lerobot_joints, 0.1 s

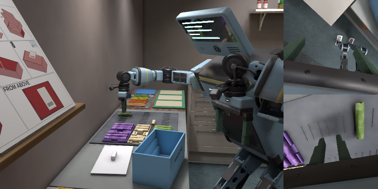R joints 94 83 -62 89 87 -93 35, 444 -583 73, 0 0 -100, -50 -87 1, 25. L joints 138 73 -81 119 108 -109 50, 401 358 230, 0 -1 -100, 0 -100 1, 110. Torso joints 355. Base. Camera 940 996 519, -35 -91 -21, -93 36 0
{"right_j1.pos": 94.4, "right_j2.pos": 83.5, "right_j3.pos": -61.5, "right_j4.pos": 89.5, "right_j5.pos": 86.8, "right_j6.pos": -92.5, "right_j7.pos": 34.8, "right_grip.pos": 23, "left_j1.pos": 138.1, "left_j2.pos": 72.6, "left_j3.pos": -81.2, "left_j4.pos": 119.3, "left_j5.pos": 107.7, "left_j6.pos": -108.8, "left_j7.pos": 50.0, "left_grip.pos": 100, "t1.pos": 354.7, "forward.pos": 0.0, "left.pos": 0.0, "turn_left.pos": 0.0}

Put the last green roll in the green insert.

{"right_j1.pos": 92.6, "right_j2.pos": 86.6, "right_j3.pos": -61.0, "right_j4.pos": 83.1, "right_j5.pos": 87.8, "right_j6.pos": -91.0, "right_j7.pos": 25.8, "right_grip.pos": 23, "left_j1.pos": 138.1, "left_j2.pos": 72.6, "left_j3.pos": -81.2, "left_j4.pos": 119.2, "left_j5.pos": 107.6, "left_j6.pos": -108.8, "left_j7.pos": 50.0, "left_grip.pos": 100, "t1.pos": 354.7, "forward.pos": 0.0, "left.pos": 0.0, "turn_left.pos": 0.0}
